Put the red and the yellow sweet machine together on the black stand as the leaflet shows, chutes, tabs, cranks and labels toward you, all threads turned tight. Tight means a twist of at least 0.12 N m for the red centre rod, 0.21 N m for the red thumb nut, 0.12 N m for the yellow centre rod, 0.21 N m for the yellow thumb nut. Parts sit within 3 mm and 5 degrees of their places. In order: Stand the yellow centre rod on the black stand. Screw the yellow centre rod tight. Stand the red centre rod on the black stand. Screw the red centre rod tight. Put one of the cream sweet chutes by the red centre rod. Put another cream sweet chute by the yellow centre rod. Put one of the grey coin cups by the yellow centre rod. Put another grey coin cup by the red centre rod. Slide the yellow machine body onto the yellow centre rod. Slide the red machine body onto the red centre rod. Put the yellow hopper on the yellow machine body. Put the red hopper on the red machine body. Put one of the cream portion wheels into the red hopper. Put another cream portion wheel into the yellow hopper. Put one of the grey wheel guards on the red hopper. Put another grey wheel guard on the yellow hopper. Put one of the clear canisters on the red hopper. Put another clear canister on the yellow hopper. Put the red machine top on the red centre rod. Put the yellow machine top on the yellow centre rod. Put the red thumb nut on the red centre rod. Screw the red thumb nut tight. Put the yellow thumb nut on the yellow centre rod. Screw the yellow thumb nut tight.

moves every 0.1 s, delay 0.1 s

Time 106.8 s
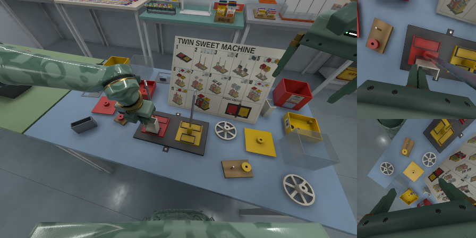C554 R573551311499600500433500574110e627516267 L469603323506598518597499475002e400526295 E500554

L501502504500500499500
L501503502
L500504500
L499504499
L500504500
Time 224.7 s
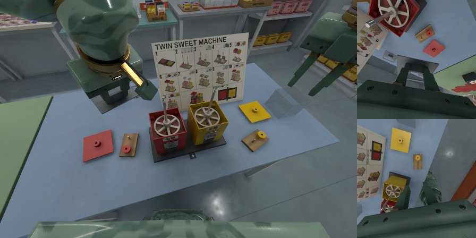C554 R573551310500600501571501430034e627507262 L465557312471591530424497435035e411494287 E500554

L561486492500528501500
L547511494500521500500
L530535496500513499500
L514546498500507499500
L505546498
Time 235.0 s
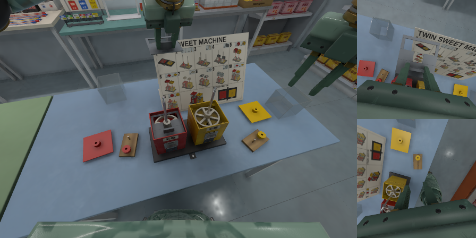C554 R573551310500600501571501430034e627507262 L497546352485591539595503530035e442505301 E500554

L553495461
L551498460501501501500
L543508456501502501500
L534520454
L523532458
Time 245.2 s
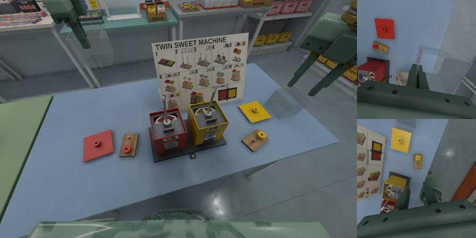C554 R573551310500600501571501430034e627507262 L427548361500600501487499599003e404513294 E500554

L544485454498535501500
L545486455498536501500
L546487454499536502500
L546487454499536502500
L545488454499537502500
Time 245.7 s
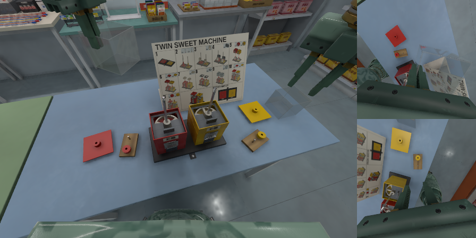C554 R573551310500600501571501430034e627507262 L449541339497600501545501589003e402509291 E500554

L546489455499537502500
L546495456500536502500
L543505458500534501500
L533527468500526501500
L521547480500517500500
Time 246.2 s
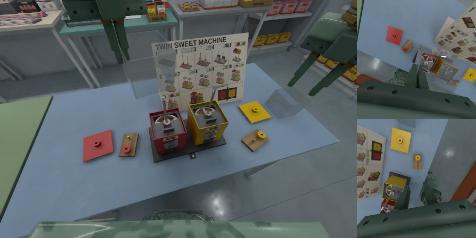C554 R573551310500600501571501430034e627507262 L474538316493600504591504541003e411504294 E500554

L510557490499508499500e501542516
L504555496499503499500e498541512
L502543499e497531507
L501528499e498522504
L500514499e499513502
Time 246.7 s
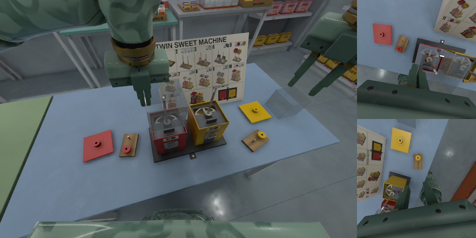C554 R573551310500600501571501430034e627507262 L480566310493600505596505527003e413524301 E500554

L500504499e499503500
hold
hold
hold
L501501499500500499500
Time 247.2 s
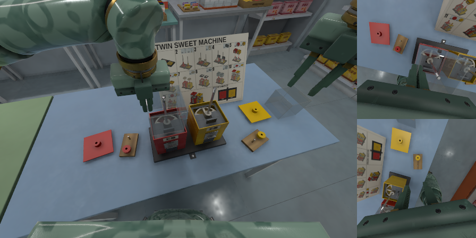C554 R573551310500600501571501430034e627507262 L480569310493600505596505527003e413525301 E500554

L502503498
L502504498501500499500
L502503499
L502503499499500498500
L501503499
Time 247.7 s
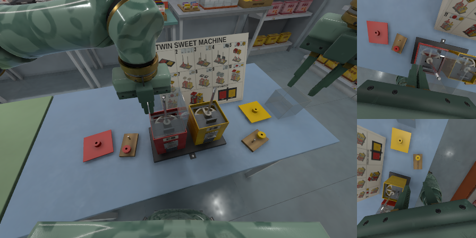C554 R573551310500600501571501430034e627507262 L481570310494600506596504527003e413526302 E500554

L500503500498500497500
L499503500498500496500
L499503500498500496500
L499504500499500497500
L499504500499501498500
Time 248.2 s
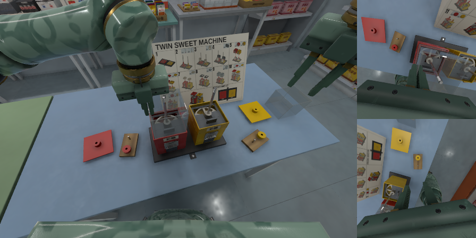C554 R573551310500600501571501430034e627507262 L481573310499600502596500527003e411530301 E500554

L499504500
L498504500500500498500
L498504500
hold
hold
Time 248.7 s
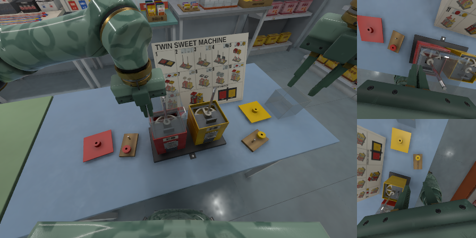C554 R573551310500600501571501430034e627507262 L480575311502600501596497527003e408533300 E500554

L500500500
hold
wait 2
L499499500
hold
hold
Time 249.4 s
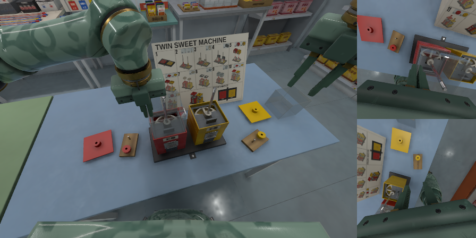C554 R573551310500600501571501430034e627507262 L480575311502600501596498527003e408533300 E500554

hold
L500500499500500500511
R502501500 L500498499
R510506505500503500500 L500487499
R520512512500505500497 L497475500
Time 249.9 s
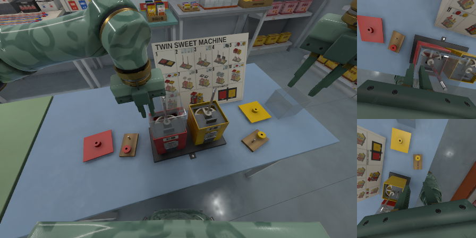C554 R574552311500600501571501430034e627507262 L479575311502600501596498527014e408533300 E500554

R532519519500508500500 L487467500
R542525524500511500500 L473464500
R547528527500512499497 L457470501
R549530529501512499495 L444480501499500501500
R549530529501513499500 L439486502
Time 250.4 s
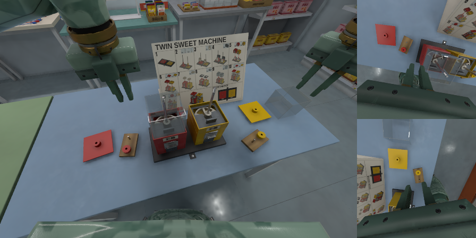C554 R594565323499600500557500418026e630515261 L465558311503600502596497527014e399523294 E500554

R550530529501513499497 L439488502
R551530529501513499500 L442489501499500501500
R550530529501512499500 L447490501
R545532527501511499500 L459493501
R538534523501510499500 L472496501
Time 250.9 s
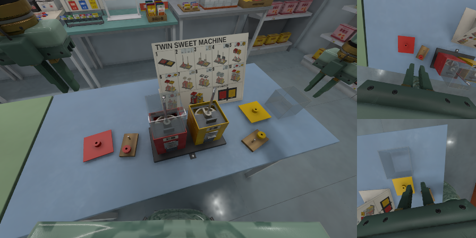C554 R621581339499600500536500407023e630522266 L434552312502600501596498527014e379520273 E500554

R525531515501507499500 L486498500
R512524507 L495499500
R504513503e498502503 L499499499
hold
R499499500
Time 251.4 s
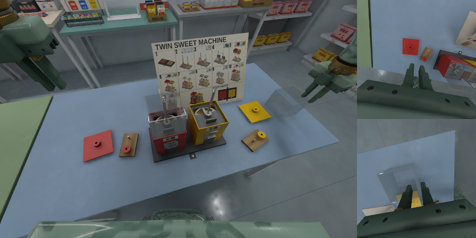C554 R630594345500600500529501404023e626527273 L429551312501600501596499527014e375520268 E500554

hold
R500501500
R500509500
R500517499501500500500
R500521500
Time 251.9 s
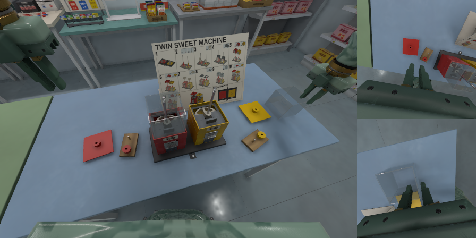C554 R630597345500600501529501404023e626528274 L429551312501600501596499527014e376520268 E500554

R500522500
R500518499
R500512499
R500505500
hold
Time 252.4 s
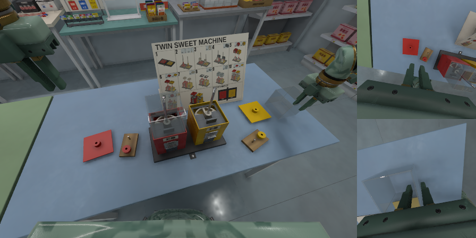C554 R630606345500600501529501404023e626532274 L429551312501600501596499527014e375520268 E500554

hold
R499500499500500500477
hold
R500500500
hold
hold
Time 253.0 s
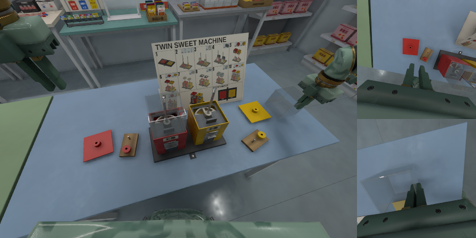C554 R630607345500600501529501404003e626532275 L429551312501600501596499527014e375520268 E500554

hold
R498488499500499500500
R494474498500497500500
R481463496500491500500
R468458493499485501500
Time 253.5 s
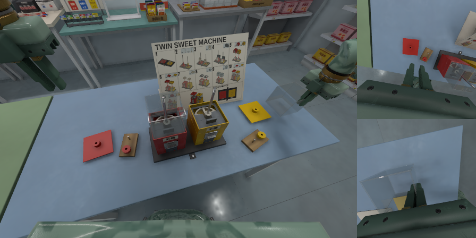C554 R626597344500600501535501406003e627528272 L429551312501600501596499527014e375520268 E500554

R459456491499481501500
R453457490498478501500
R450459490498476500500
R450459490498476500500
R450459490498476501500e488476506
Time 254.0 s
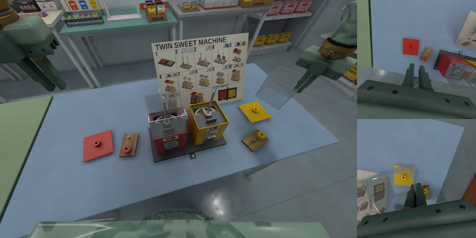C554 R604577340500600499566499425003e626519271 L429551312501600501596499527014e375520268 E500554

R450459490498476501500e485472506
R451459490499477500500e482472508
R450458490499476500500e480474509
R450459489498476500500
R450459490498476500500
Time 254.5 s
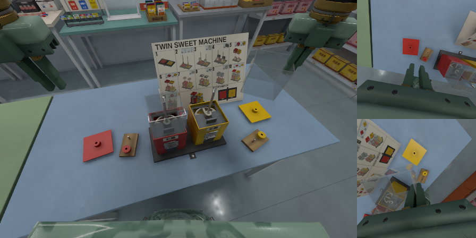C554 R578555334502600497592497462003e618505275 L429551312501600501596499527014e375520268 E500554

R451459490499477500500
R451458490499477500500
R450459490499476500500
R450466490499476499500
R455493491499479499500
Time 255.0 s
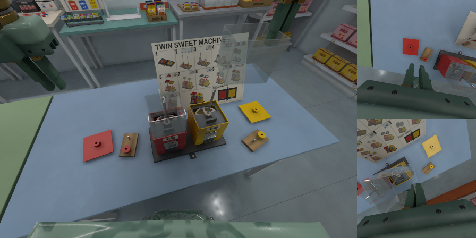C554 R551533329505600495600495506003e601490280 L429551312501600501596499527014e376520268 E500554

R464523493500483500500
R480546497500490500500
R494558499500496501500
R500561499
R501556499
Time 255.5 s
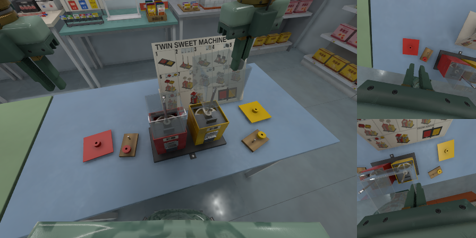C554 R538552326508600496596494528003e594495288 L429551312501600501596499527014e376520268 E500554

R500542499
R500528499
R500514499
hold
hold
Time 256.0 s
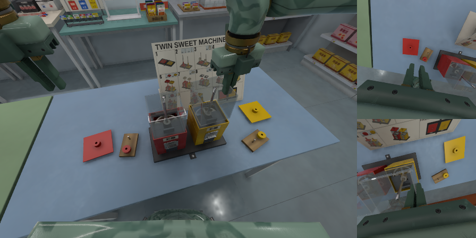C554 R538569326507600497596494527003e597506293 L429551312501600501596499527014e375520268 E500554

hold
R501500499
R502502498500501500500
R502504498
R500505499
R498504500
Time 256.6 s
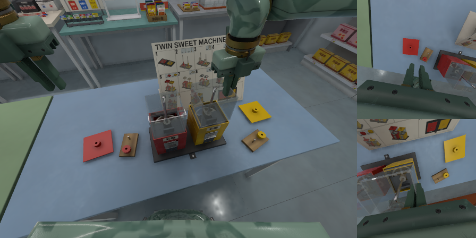C554 R538570326507600497596494527003e597506292 L429551312501600501596499527014e375520268 E500554

R498502501500500501500
R499502501501500502500
R501503499501500503500
R502504498502500504500
R502504498502500504500
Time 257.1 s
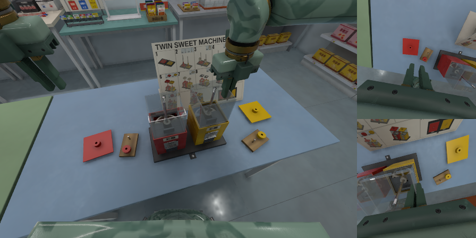C554 R538573326504600498596497527003e598508293 L429551312501600501596499527014e376520268 E500554

R501504498501500503500
R501504499501500502500
R501504499
R501504499501500501500
R501503499
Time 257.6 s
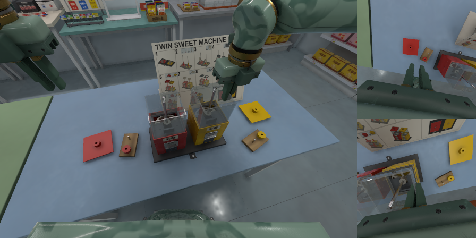C554 R539575326500600500596500526003e602511292 L429551312501600501596499527014e375520268 E500554

hold
hold
R500500499500500500511
R500498500 L499501499500501500510
R500487500e498490497 L494509496500505500500
R502474498 L488521494500509500524
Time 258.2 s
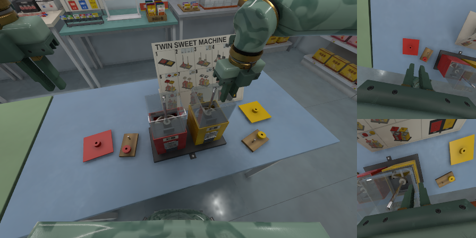C554 R539576326499600501596501526014e603511291 L429551312501600501597499526014e375520268 E500554

R513465493 L483535491500512500500
R526461488 L481546490500514501506
R541467482 L485554491501513501500
R551476477 L489559494501509500500
R553483476 L495560497500505500500
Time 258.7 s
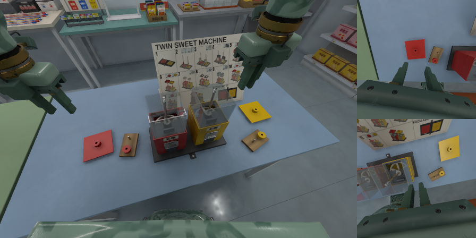C554 R550559321499600501596500526014e611504281 L420573308500600501600500505044e369530259 E500554

R549486478 L499560499
R539489483 L500558500
R527493487 L500552500501500499500
R514497493499500499500 L500540500
L500527500
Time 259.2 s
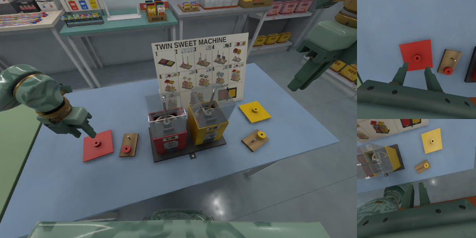C554 R573552311499600502596501526014e627507262 L419605308500600501600500500044e368540257 E500554

L500514501
hold
hold
hold
L501510501
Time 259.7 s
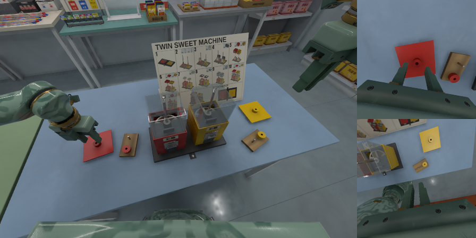C554 R574552311500600501596500526014e627507262 L419613308500600501600500500044e368543258 E500554

L501520501501499500500
L501521501
L501516500
R500499499 L500508500e501499503
hold
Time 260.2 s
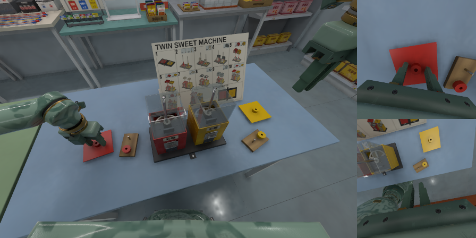C554 R574551311500600501596500526014e627507262 L419621308500600502600500501044e369545259 E500554

hold
L500500499500500500460
L500500499500500500460
L500500499500500500465
hold
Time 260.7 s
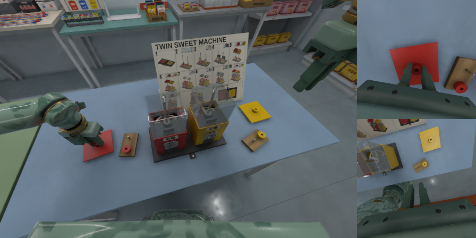C554 R574551311500600501596500526014e627507262 L419621308500600502600500501023e369544260 E500554

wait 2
L500489500
L502475500
L507461500
L514453500500501500500
L523450500500502500500
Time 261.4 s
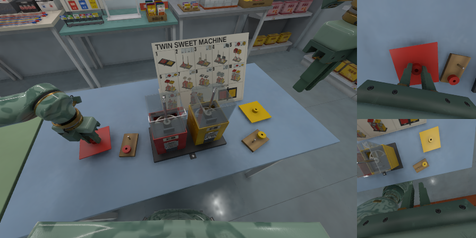C554 R574551311500600501596500526014e627507262 L420611308500600502600500501023e369542259 E500554

L532451501
L538453501499502500500
L542455501499503500500
L543457501500503500500
L543457501500503500500
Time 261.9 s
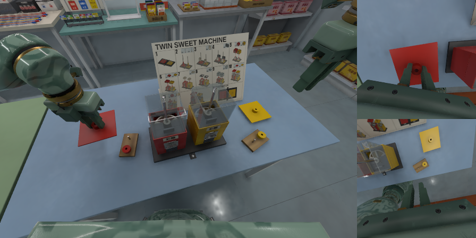C554 R574551311500600501596500526014e627507262 L438585309501600502600499497023e375534271 E500554

L542457501499503500500e531473532
L542457501499503500500
L543457501500503499500
L543458501500503499500
L546462503500503500500
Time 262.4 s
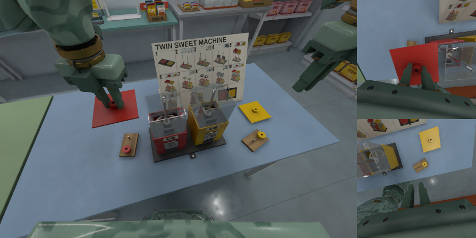C554 R574552311500600501596500526014e627507262 L462562310501600501600499491023e393520289 E500554

L549469504500502500500
L549487507500501499500
L545505509
L531515508
L516516505
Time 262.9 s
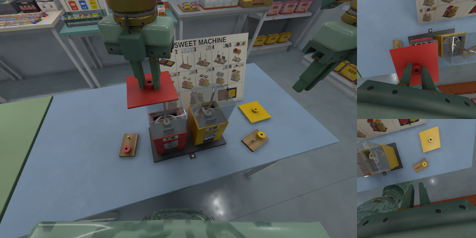C554 R574552311500600501596500526014e627507262 L487551313501600500599499488023e417511299 E500554

L505510502
L501504500
hold
hold
hold
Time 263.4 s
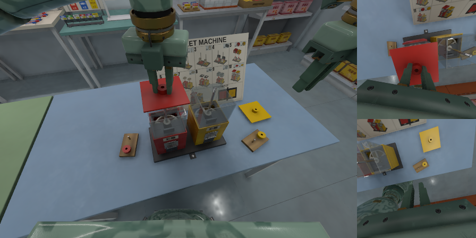C554 R574552311500600501596500526014e627507262 L492556314502600501599498488023e421514301 E500554

hold
L499499499
L499500499
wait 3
L500500500501500500500
L499502500502500500500
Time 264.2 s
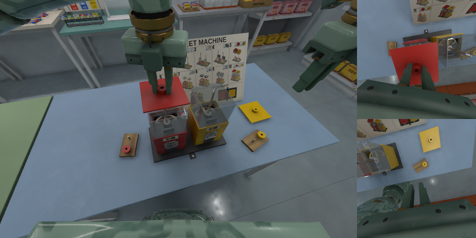C554 R574552311500600501596500526014e627507262 L492556314502600501599498488023e421514301 E500554

L499504499
L500505499
L500505499
L500505499
L500505500
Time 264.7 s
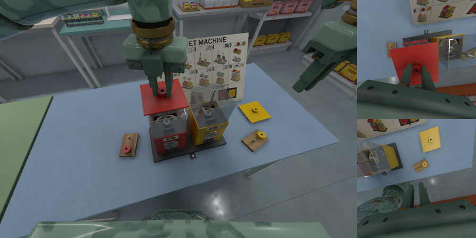C554 R574552311500600501596500526014e627507262 L491558314502600502599499488023e420516302 E500554

L500505500
L500505499
L500505499
L500505499
L500505500
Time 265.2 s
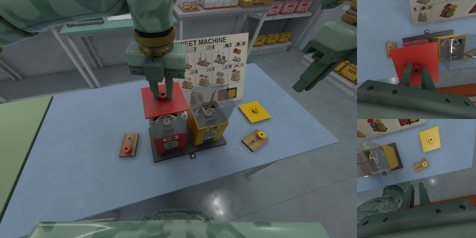C554 R574552311500600501596500526014e627507262 L492562314502600502599499488023e420517302 E500554

L500505500
L499505499
L499503499
hold
hold
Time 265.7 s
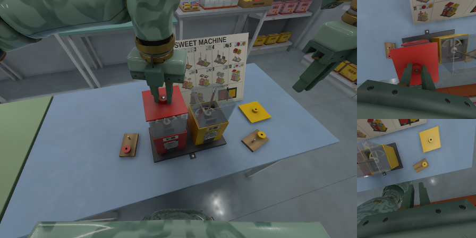C554 R574552311500600501596500526014e627507262 L491564314502600502599499488023e420519303 E500554

L500500499
hold
L500501500
L500502500
L500503500
L500504499
L500504499
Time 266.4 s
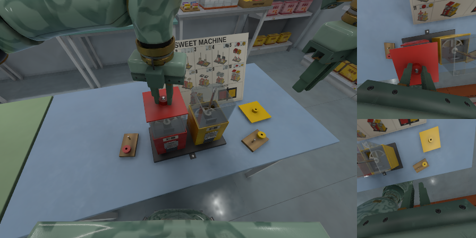C554 R574552311500600501596500526014e627507262 L492566314502600502599499488023e420520303 E500554

L500503500
L500502500
L500501499501501500500
L500501499
hold
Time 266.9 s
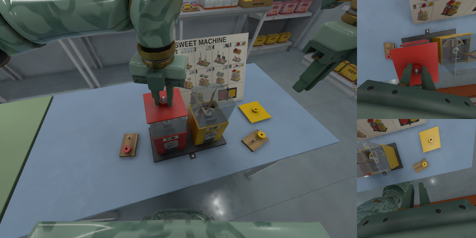C554 R574552311500600501596500526014e627507262 L492567314501600502599499488023e420521303 E500554

hold
L500501500501500499513
R501501501500500500503 L500499500
R504508507500502500500 L499489499
R508518515500504500506 L496479499500500500500
R512528525500506500500 L482475499
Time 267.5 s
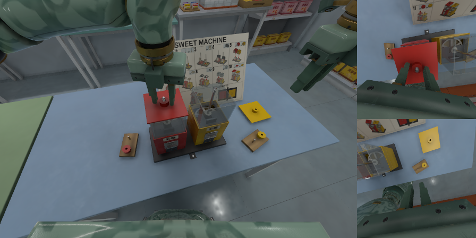C554 R575554313500600501597500524023e627508262 L491564314502600503599498487036e420520303 E500554

R516537532500508500506 L465476499
R517542537501509500500e496514516 L451483499
R518544539501509500507e493513519 L445490498499500500500
R519544539501510499500 L443494497
R520545539501510499505 L442496498
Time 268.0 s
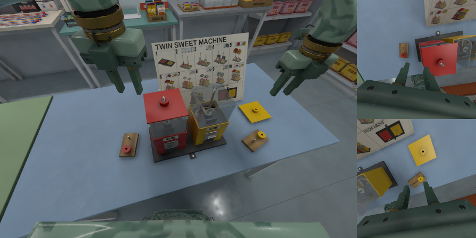C554 R584576332499600500600501509036e625514271 L469555313503600503599498487036e402515293 E500554

R518547537501509500500 L441496498
R516549534502508500503 L442496498499500501500
R513550527502506500500 L447496498
R509549518502504500500 L453496498499500500500
R505539510502503499500 L463497498
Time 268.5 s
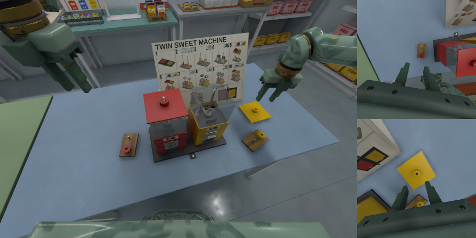C554 R592603350499600500600501494044e618527283 L438553312503600502599498487036e380516274 E500554

R502527504 L475498498
R500513501501500500500 L487499499
R500504500
hold
hold
